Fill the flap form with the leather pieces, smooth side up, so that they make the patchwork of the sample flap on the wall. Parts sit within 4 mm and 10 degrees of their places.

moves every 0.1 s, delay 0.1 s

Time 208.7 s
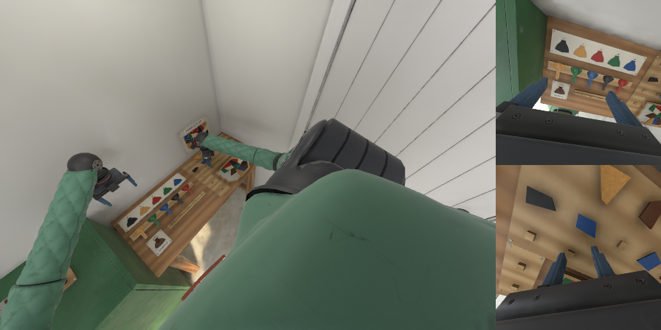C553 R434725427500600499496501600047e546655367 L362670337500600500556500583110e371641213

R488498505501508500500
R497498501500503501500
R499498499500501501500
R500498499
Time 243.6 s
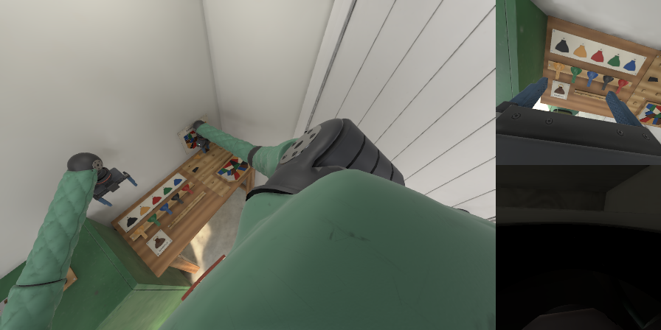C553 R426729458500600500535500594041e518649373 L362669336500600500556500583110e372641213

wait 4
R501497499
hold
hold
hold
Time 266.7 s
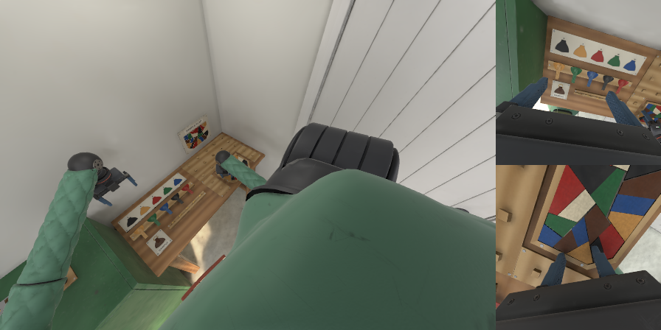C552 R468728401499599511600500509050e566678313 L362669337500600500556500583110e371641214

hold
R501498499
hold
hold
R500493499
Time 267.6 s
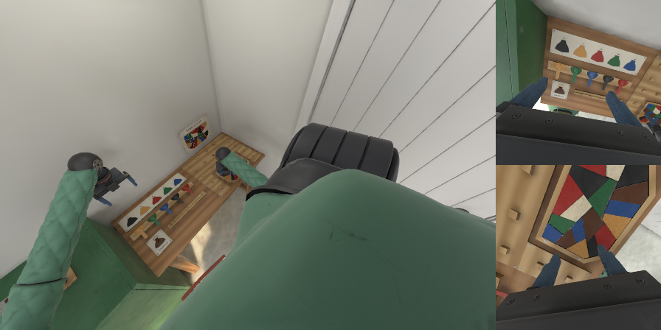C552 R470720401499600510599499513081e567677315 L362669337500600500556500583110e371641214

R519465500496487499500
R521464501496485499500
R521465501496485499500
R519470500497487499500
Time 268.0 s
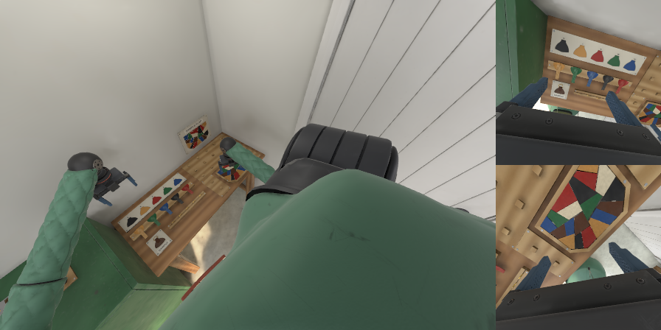C552 R478706402499600504595499532110e576672322 L362669337500600500556500583110e371641214

R516476499497488499500
R511484499498492499500
R506492499499496500500
R503497499499498500500
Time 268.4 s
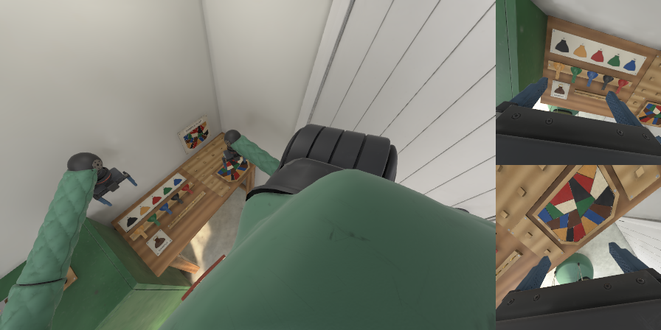C552 R483698402500600501589500546110e583667328 L361669337500600500556500583110e370641214

R501498499
hold
hold
hold
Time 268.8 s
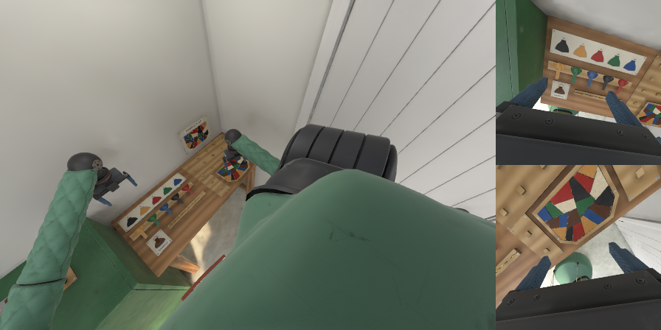C552 R484698402500600500588500547110e584667328 L361669337500600500556500583110e371641214

hold
hold
hold
hold
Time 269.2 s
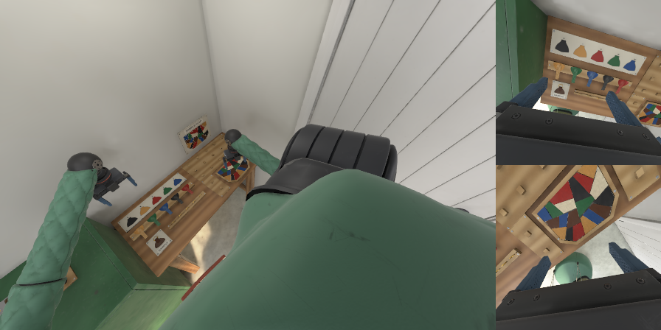C552 R484698402500600500588500547110e584667328 L361669337500600500556500583110e370641214

hold
hold
hold
hold
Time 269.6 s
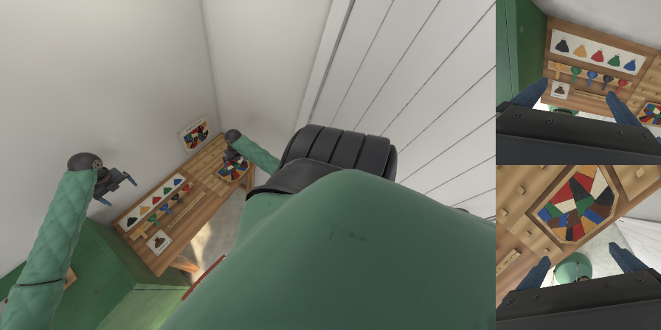C552 R484698402500600500588500547110e584667328 L361669337500600500556500583110e371641214

done
